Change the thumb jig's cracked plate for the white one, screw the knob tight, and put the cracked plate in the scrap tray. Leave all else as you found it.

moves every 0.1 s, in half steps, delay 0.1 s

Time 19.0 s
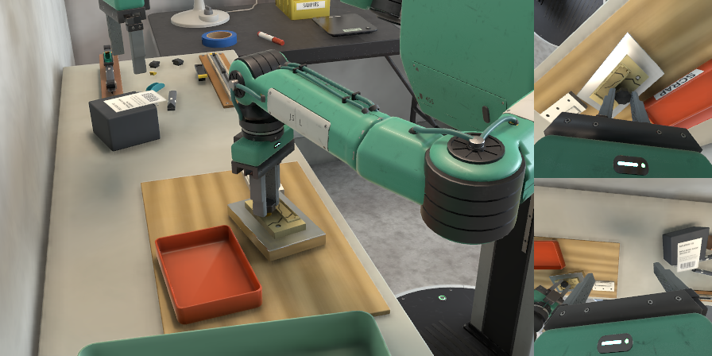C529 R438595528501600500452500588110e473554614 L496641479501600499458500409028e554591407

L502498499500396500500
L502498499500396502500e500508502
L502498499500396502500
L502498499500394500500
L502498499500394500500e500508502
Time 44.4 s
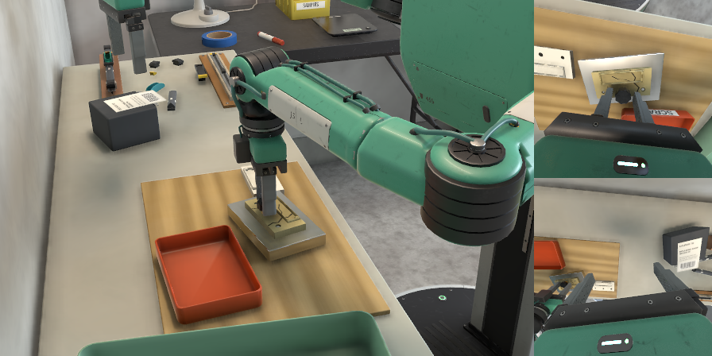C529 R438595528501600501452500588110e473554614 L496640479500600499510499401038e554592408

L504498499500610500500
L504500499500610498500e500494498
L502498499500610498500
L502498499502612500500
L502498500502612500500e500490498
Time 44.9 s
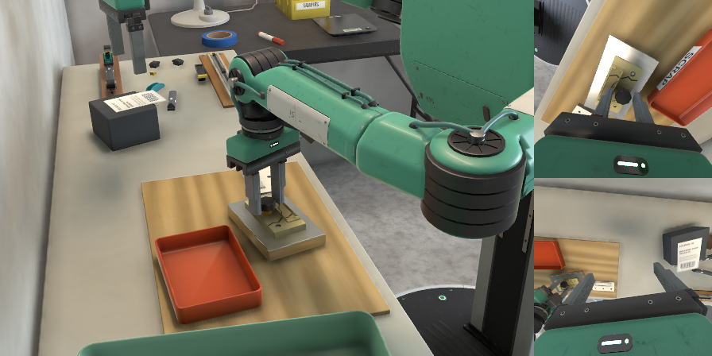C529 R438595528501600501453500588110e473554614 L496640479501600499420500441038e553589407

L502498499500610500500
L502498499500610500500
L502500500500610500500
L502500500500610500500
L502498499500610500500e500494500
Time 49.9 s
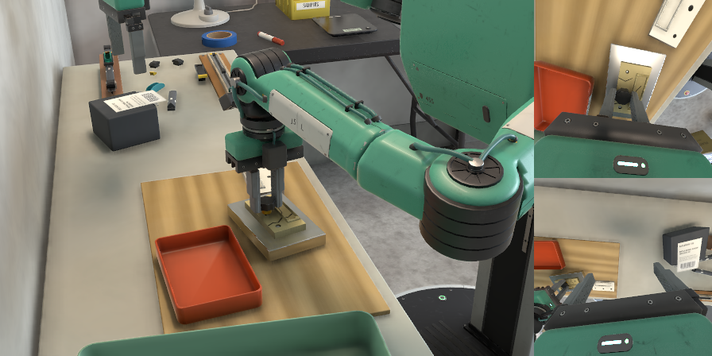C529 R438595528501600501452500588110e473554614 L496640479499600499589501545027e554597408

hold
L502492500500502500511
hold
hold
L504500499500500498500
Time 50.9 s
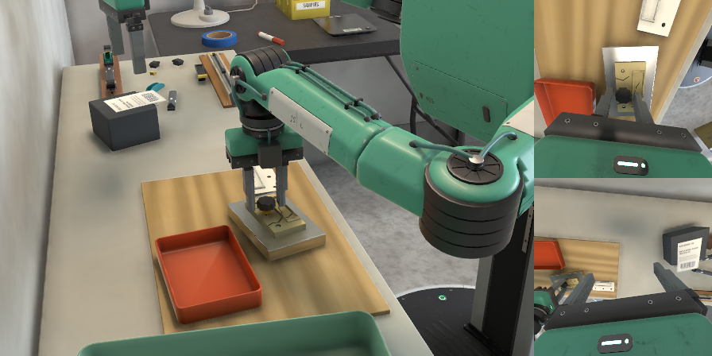C529 R438595528501600501453500588110e473554614 L496640479500600499598500518038e554596408

L502498499500610498500
L504500499500610498500e501488496
L502500499502610500500
L502498499500610500500
L502498499500610500500
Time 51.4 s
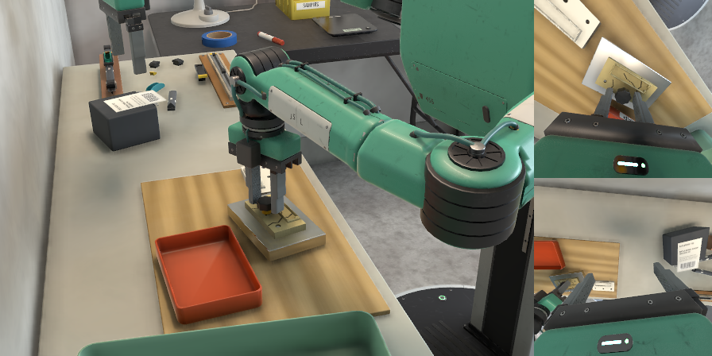C529 R438595528501600501452500588110e473554614 L496640479500600500566500425038e554593407

L502498500500610498500e498492501
L502498500500610498500
L502498500500610500500
L504500499500610500500e500492498
L504500499500610500500
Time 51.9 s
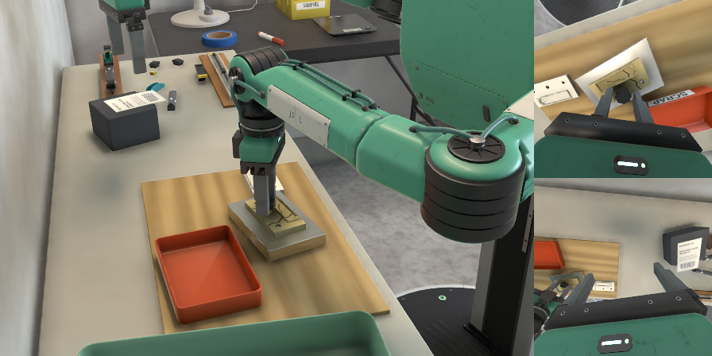C529 R438595528501600501452500588110e473554614 L496640479500600499469500405038e554591407

L502498499500610498500
L502498499500610498500e498490501
L502498499500612500500
L502498500502612500500
L502500500502610500500
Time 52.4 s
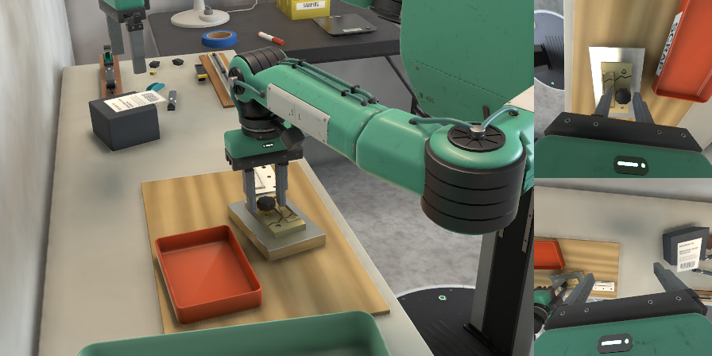C529 R438595528501600500452500588110e473553614 L496640479501600499402501479038e553588407

L502500499500610500500e498490501
L502498499500610500500
L502498500500610500500
L502498499500610500500
L502498499500610500500
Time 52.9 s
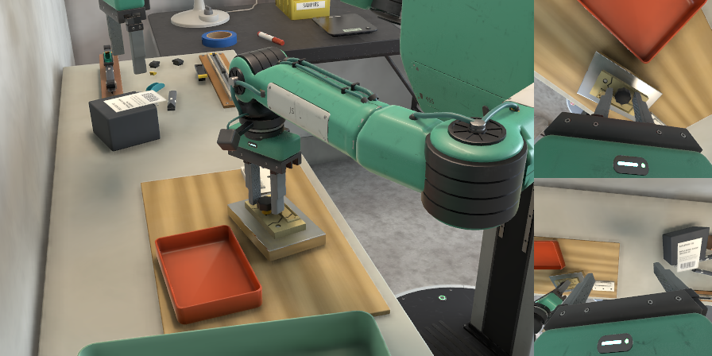C529 R438595528501600500453500588110e473554614 L496640479500600499432501574038e553587407

L502498499500610498500e500490498
L502498500500600498500
L502498500502582500500
L502498500502556500500
L502500499500526500500
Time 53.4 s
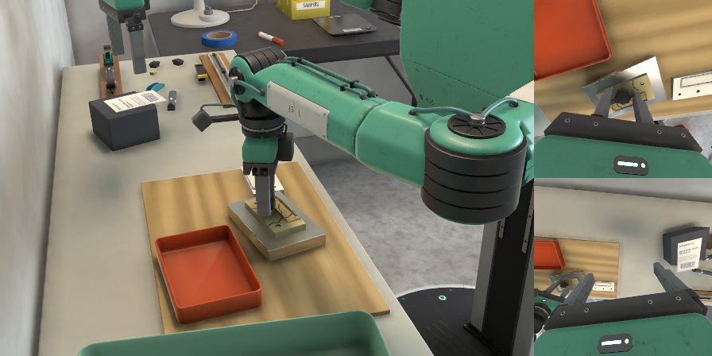C529 R438595528501600500452500588110e473554614 L496640479500600499520501598038e553585407

hold
hold
L502498500500498500479
hold
hold
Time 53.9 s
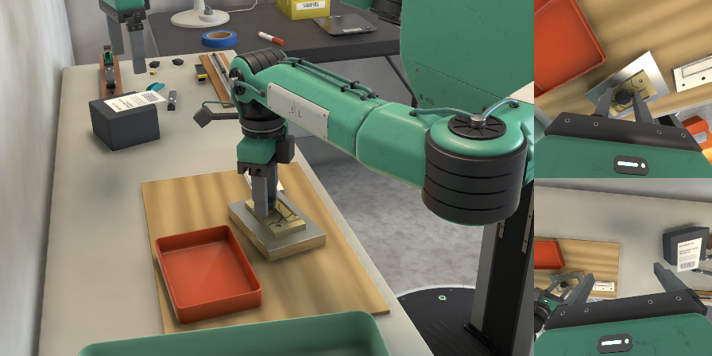C529 R438595528501600501452500588110e473554614 L496640479500600499531501595031e553586407

hold
L502498499500486502500
L504498499500458502500
L504498499500430500500
L504498499500408500500e500500500
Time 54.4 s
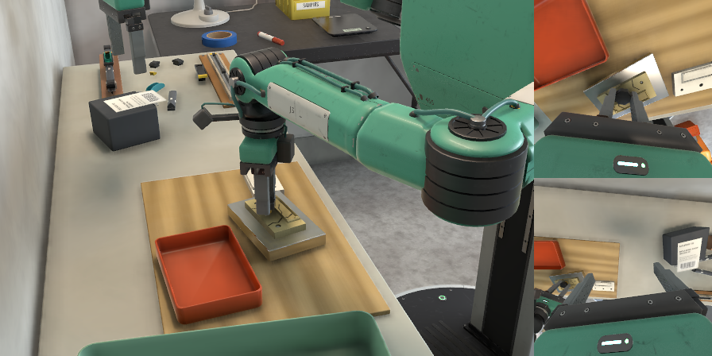C529 R438595528501600501452500588110e473554614 L496640479500600499517501599027e553586407

L502498500500394502500
L502498500500390502500
L502498500500390502500
L502498500498390501500
L504498499500390500500e500506502
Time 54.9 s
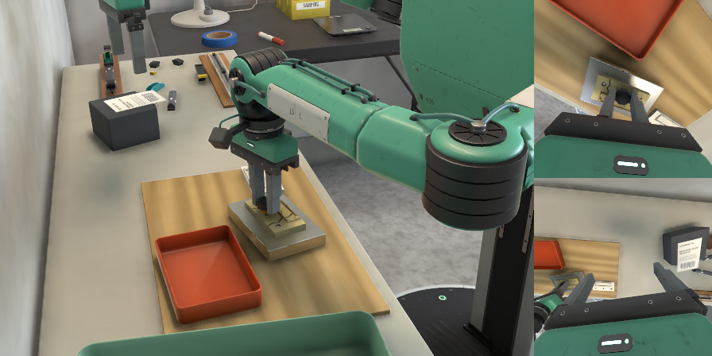C529 R438595528501600501452500588110e473554614 L496640479500600499429501570027e553587407

L502498499500390500500
L502498499500390500500
L502498500500390500500e500506500
L502498500500390502500
L502498499500390502500
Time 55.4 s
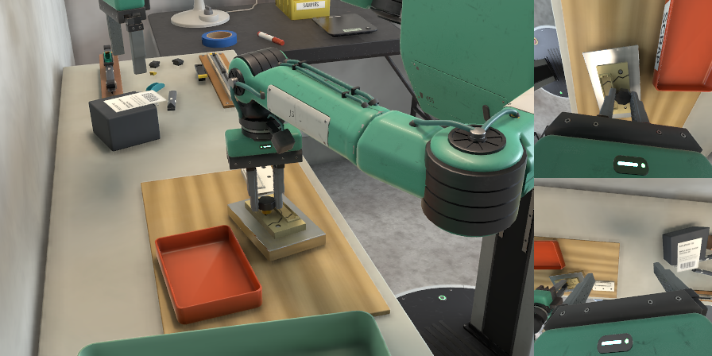C529 R438595528501600501453500588110e473554614 L496640479501600499403501474027e554589407

L502498499500388500500
L502498500500388500500e500508502
L502498500500390500500
L502498499500390502500
L502498499500390502500e500508502
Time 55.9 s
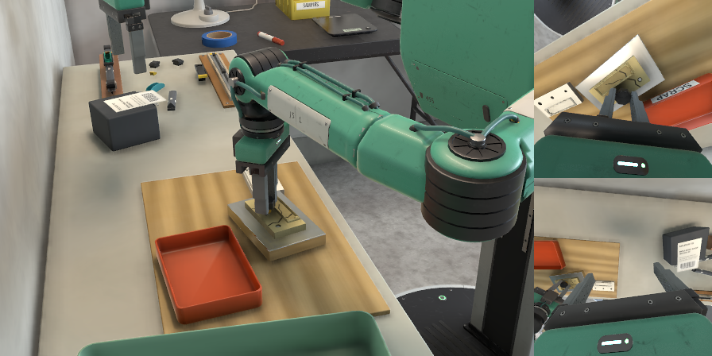C529 R438595528501600501452500588110e473553614 L496640479501600500474500403027e554591407

L502498500500390500500
L502496500500390500500
L502496499500390502500e500508502
L502496499500390502500
L502498499500390500500
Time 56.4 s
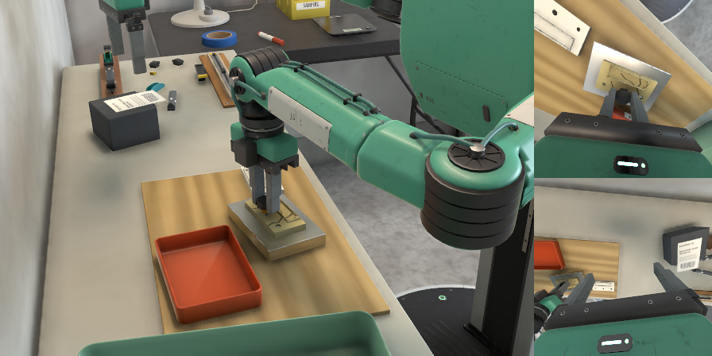C529 R438595528501600501453500588110e473554614 L496640479500600499570500429027e554593408

L502498500500390500500e500510502
L502498500500390502500
L504496501500400502500
L504496499500416500500
L502496499500444500500
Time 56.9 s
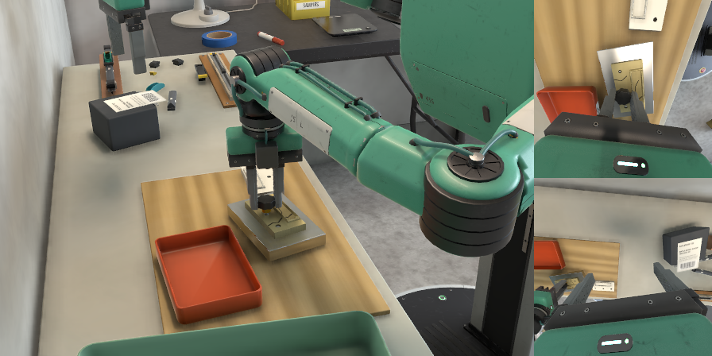C529 R438595528501600500452500588110e473554614 L496640479500600499598500521027e554596408

L502498500500476500500
L502498500500494500500
hold
hold
L502492499
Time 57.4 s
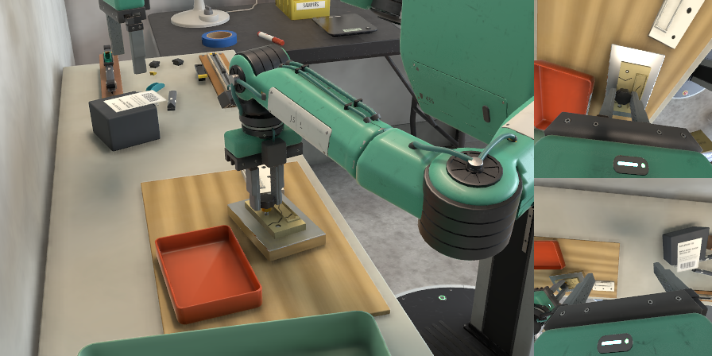C529 R438595528501600500452500588110e473554614 L496639479500600499589500546027e554597408

L502486499500502500500
L498482500500508500500
L491482502500518500500e493480502
L483488504500538500500e487482509
L472496505500556500500
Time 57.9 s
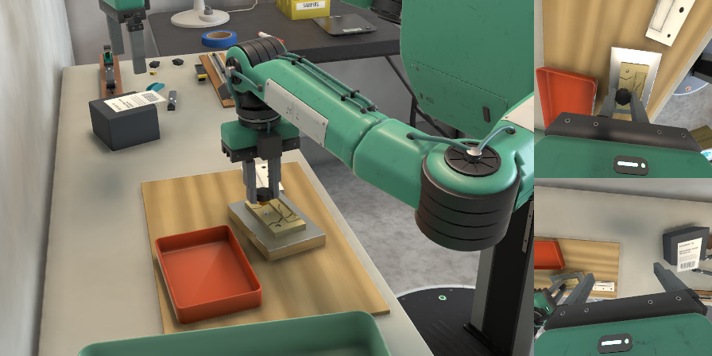C529 R438595528501600501453500588110e473554614 L494636479500600499593500536027e553594409

L461498507500572500500
L455496507500586502500
L450498508501594502500
L450500508502598500500e474486530
L452502509500594500500e473484532
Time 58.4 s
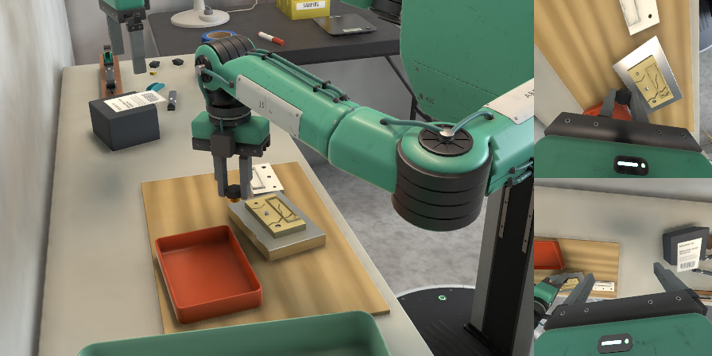C529 R438595528501600501452500588110e473554614 L482636482500600500592500461027e547592415

L457504508500586500500e478490530
L464514505500570500500
L472524503500554500500
L485534502500532502500
L496538501501516502500
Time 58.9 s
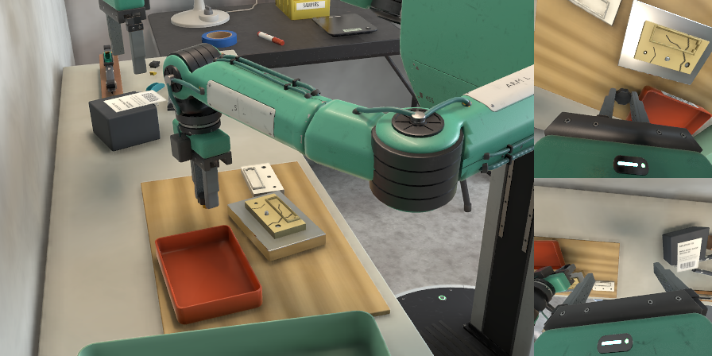C529 R438595528501600501453500588110e473553614 L471640483501600499549499413027e541590423

L502538500
L502532499
L502524499
L502516500
L502506500
